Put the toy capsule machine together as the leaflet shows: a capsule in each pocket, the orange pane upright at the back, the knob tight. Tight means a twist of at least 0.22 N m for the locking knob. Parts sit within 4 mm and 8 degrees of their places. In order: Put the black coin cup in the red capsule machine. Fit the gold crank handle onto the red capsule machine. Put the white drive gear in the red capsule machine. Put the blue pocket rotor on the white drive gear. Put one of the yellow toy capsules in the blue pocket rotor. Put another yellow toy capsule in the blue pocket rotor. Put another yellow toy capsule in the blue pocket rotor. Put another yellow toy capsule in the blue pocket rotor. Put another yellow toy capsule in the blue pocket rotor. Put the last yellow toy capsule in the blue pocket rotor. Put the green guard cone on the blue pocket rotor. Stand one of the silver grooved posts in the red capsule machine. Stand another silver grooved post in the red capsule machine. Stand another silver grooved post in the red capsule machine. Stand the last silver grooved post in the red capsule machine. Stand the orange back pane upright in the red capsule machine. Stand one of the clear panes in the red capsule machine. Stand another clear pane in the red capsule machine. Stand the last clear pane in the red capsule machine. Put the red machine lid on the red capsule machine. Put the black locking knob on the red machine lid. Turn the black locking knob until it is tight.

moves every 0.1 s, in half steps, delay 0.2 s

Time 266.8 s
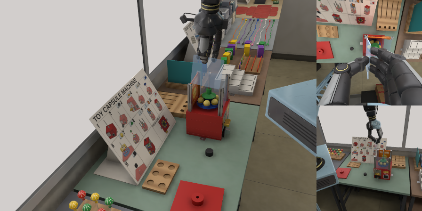C531 R539605502497599514538488592000t500489675i530509677m500509678r470509678e607452452

R497506501496500491500
R484508507493500487500
R481508510493500487500
R485504510
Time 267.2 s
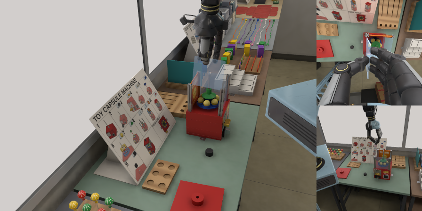C531 R539606501500599513538488592000t500489675i530509677m500509678r470509678e606453452

R495500509499500497500
R501500510
R502504508
R501508503
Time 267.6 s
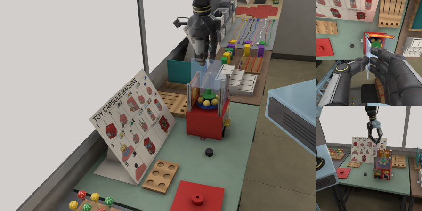C531 R536607503506599510537488592000t500489675i530509677m500509678r470509678e602456457

R499508497
R497510494
hold
hold
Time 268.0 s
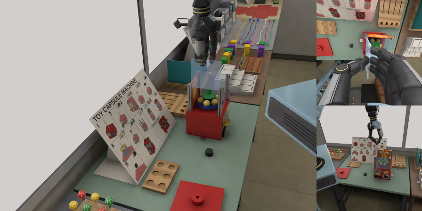C531 R536608504506599510537488592000t500489675i530509677m500509678r470509678e602456458

hold
hold
R500522500
R500546500
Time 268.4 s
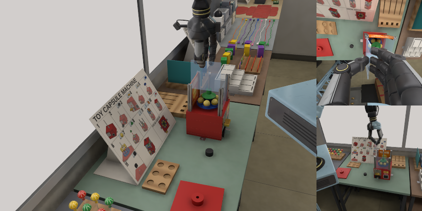C531 R536609503506599510537488592000t500489675i530509677m500509678r470509678e601457458

R500566500
R502570501e469532538
R500572500i500488495m500486494e468534537
R500570500e465534533
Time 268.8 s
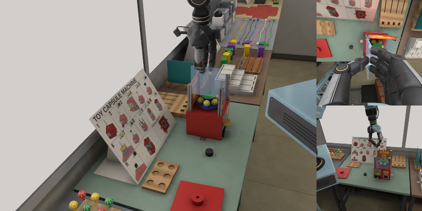C531 R536617503506599510537488592000t500489675i530509677m500509678r470509678e597460462

R500558500e468528524
R501540498502500501500e475520516
R503526499
R503522499t500518491i500491496m500489495r500490496
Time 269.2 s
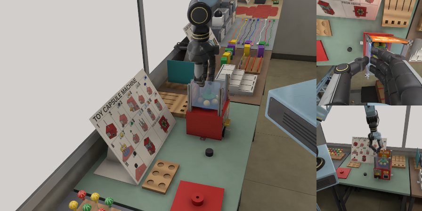C531 R536631503506599510537488592000t500489675i530509677m500509678r470509678e590467469

Rt500506498i500497499m500496499r500496499
R498504499t500499500i500501500m500501500r500501500
hold
Rt500499499
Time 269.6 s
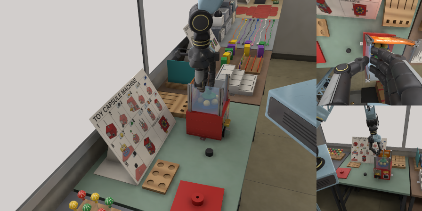C531 R536636503506599511537488592000t500489675i530510677m500509678r470509678e587469471

Ri500501499m500501499r500501499
Rt500498500i500503500m500503500r500503500
Rt500495500i500506500m500507500r500508500
Rt500494500m500505500r500506500
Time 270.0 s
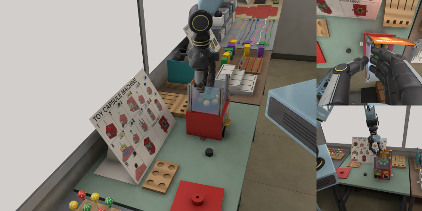C531 R536636503506599511537488592001t500486675i530511678m500511678r470510678e587469471

Rt500496500
hold
hold
hold
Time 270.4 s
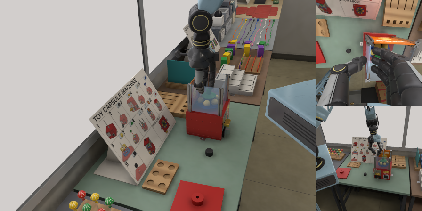C531 R536636503506599511537488592011t500481675i530517678m500516678r470517678e587469471

R502480501
R502460501
R500444500
R500446500
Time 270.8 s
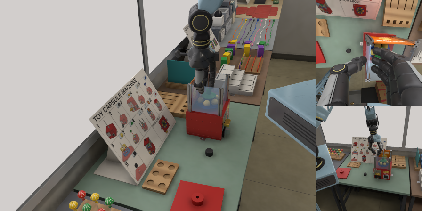C531 R536635503506599511537488592012t500481675i530517678m500516678r470517678e588469470

R499450502
R502460501
R500476500
hold
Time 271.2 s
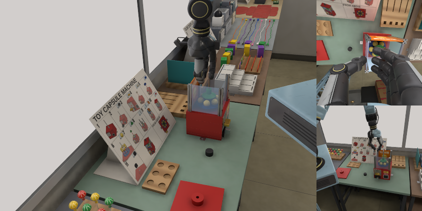C531 R536624503506599511537488592012t500481675i530517678m500516678r470517678e593463465

R500500500
hold
hold
hold
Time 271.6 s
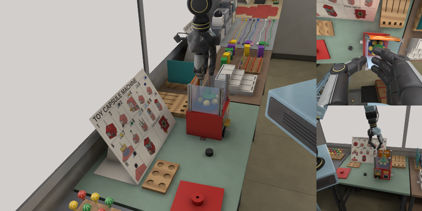C531 R536621503506599511537488592012t500481675i530517678m500516678r470517678e595462464

Rt500496502i500506502m500504502r500506502
Rt500479507i500528506m500522506r500522505
Rt500457508i500560504m500548506r500572500
Rt500438501i500584489m500562500r500584490
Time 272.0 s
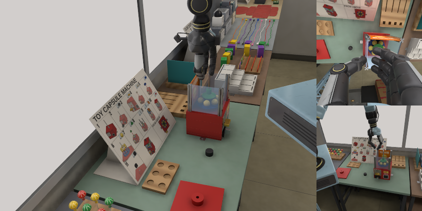C531 R536621503506599511537488592013t500481675i530518678m500517678r470518678e595461464

Rt500443495i500572481m500553495r500577479
Ri500544481m500533493r500547477
hold
Rt500491497i500514490r500511491
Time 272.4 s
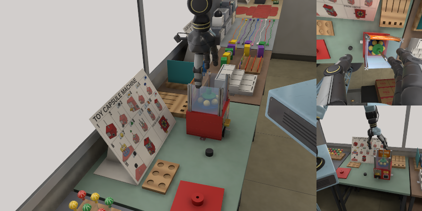C531 R536621503506599511537488592125t500428682i530597675m500576682r470599674e595461464

hold
R498502487500492500500t500501499i500509493m500497500r500504496
R495506468500478500500t500506500m500493500e505498498
R492512449497466501500t500509500m500490500e504498497
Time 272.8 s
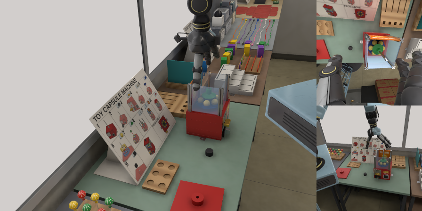C531 R536621503506599511537488592152t500408676i530620661m500590678r470621660e595461464

R490520440497462501500t500510499m500489499r500504496e495500497
R490528437497462501500t500510499i500501499m500490499e486502497
R490534432497462501500t500508499m500490500e480506498
R490534432497462501500t500507499m500490500e478508499
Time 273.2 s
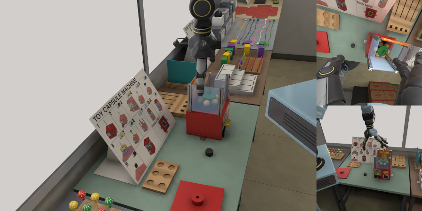C531 R535623495504599511518489598139t500417677i530624657m500579678r470620661e595461463

R490534432499464502500t500506500m500489500e474508501
R490536432497464501500t500507500m500488500e469510501
R490536432498462499500t500508500m500488500e464512498
R488536431498462499500t500508500m500488500
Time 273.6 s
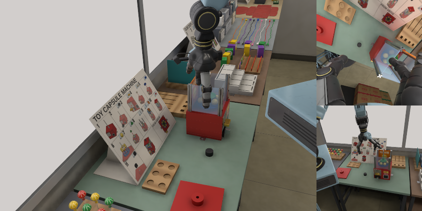C531 R532630481500599510491490599118t500426676i530625657m500567678r470620661e590462462

R489536430497462501500t500509500m500488500
R488538431497462501500t500509500m500488500
R490540432498462499500t500509500m500488500
R488538431498464499500t500509500m500488500e446520486
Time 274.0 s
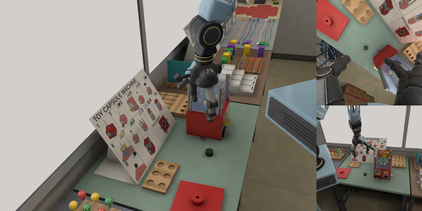C531 R530638467498600509464491593096t500434676i530625657m500553678r470620661e582465461

R489538430498464499500t500510500m500495500e444522485
R491538431497462501500t500510500m500495500
R488540431498462499500t500510500m500497500
R488540431498462499500t500510500
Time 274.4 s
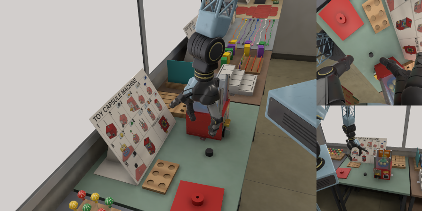C531 R528646453497600507441493580073t500444676i530625657m500540678r470620661e570469458

R488540431498462499500t500511500m500498500e435530473
R490542432498462499500t500502499i500499501m500495499r500504496e438534479
R490544432498464499500t500510498i500495504m500482496r500502498e440540484
R488546431498464499500t500502500i500500501m500500501r500505496
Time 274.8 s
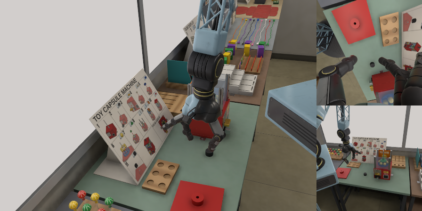C531 R525654439496600504421494561059t500455676i530625657m500537678r470620661e557475452

R488546431498462499500m500501501
R488550431500462500500t500501501m500510502r500505496
R486554430500462500500r500504496
R487558438498466499500t500502500i500501499m500503500
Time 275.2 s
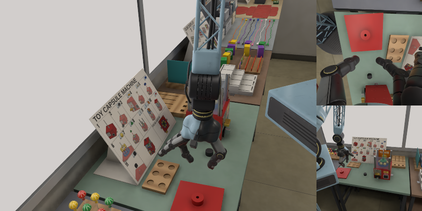C531 R523664425496600502408496538049t500460675i530623658m500532678r470621660e545484450

R490558453498474499500
R495546472500484500500r500501499
R498522487e485526503
Re497504501
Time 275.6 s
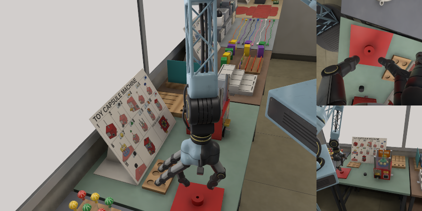C531 R521675412497600501401497515052t500461676i530624657m500536678r470624657e533497449

hold
hold
hold
hold
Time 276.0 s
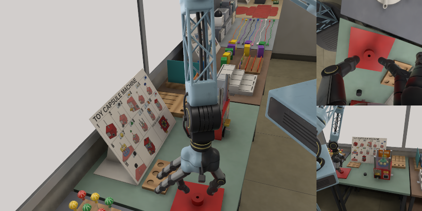C531 R520678411496600501401496512052t500461676i530624657m500536678r470625657e531501449

R499520502
R499542506
R499548506
R498538503t500502500m500498500e487544523
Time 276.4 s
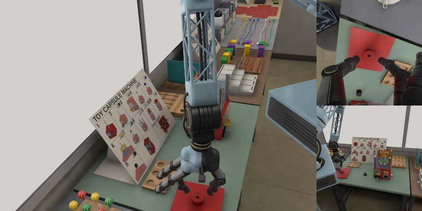C531 R520679411496600501401496512052t500461676i530625657m500536678r470625657e530502450

R500524500t500505500m500495500e491528511
R501512498e496516507
R500504500t500505500m500495500e500506504
Rt500505500m500495500e500502504
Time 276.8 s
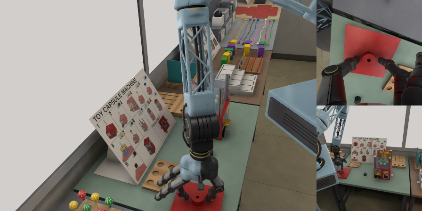C531 R520688412497600501401496512049t500462676i530625657m500535678r470625657e527512454

Rt500505500m500495500
Rt500505500m500495500
Rt500505500m500495500
Rt500501500m500501500
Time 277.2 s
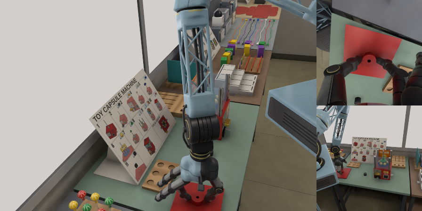C531 R520688412497600501401497512038t500467676i530625657m500529678r470625657e527512454

Rt500509497i500497503m500485495r500497503
Rt500518493i500494505m500471488r500493506
Rt500526490i500493506m500460481r500493506
Ri500492506m500462482r500492506
Ri500492506m500462482r500492506
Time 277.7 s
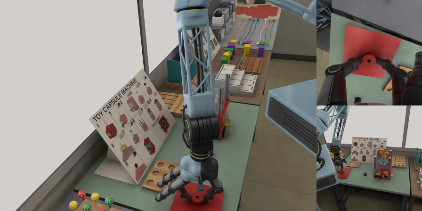C531 R520688412497600501401497512033t500470675i530622659m500526678r470623659e527512454

Ri500492506r500492506
Ri500492505r500492505
R501496503i500492505r500492505
R502474508499506502500i500492505r500492505
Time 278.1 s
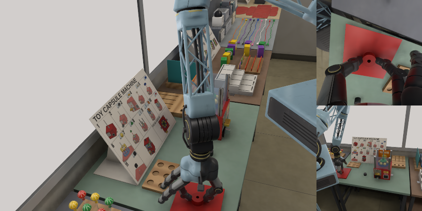C531 R520688412497600501401497512031t500471675i530613666m500525677r470613666e527512454

R506448522499514502500i500492505r500492505e533440498
R512426544500524500500i500492505r500492505e551412494
R517416564500530500500i500492504r500494503e566400493
R520414575500536500500e575396489
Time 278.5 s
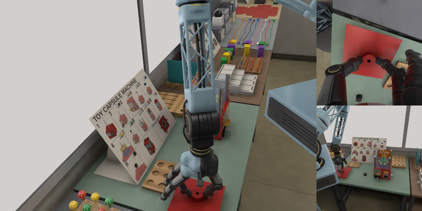C531 R520683414496600501401496517031t500471675i530604672m500525677r470604672e530507455

R520416578500536500500e573398477
R518424570498532499500i500498501r500498501e565412470
R514430565498528499500e564426481
R515436563501528498500e572444506
